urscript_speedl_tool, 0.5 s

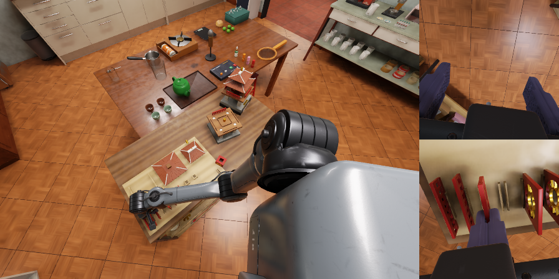R -272 886 106, 0 100 0, 77 1 63, 4. L -244 744 -510, 0 100 0, 18 0 98, 94. Base. Head -80 60. Camera 1772, 0 87 50, 100 0 0

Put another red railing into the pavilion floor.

speedl(in_tool([0.045, 0.197, -0.093, -0.14, -0.01, 0.07]), a=5) # right
rq_move(255) # right
speedl(in_tool([0.000, 0.000, 0.000, 0.00, 0.00, 0.00]), a=5) # left
rq_move(0) # left
set_base([0.000, 0.000, 0.000])
set_head([0.00, 0.00])
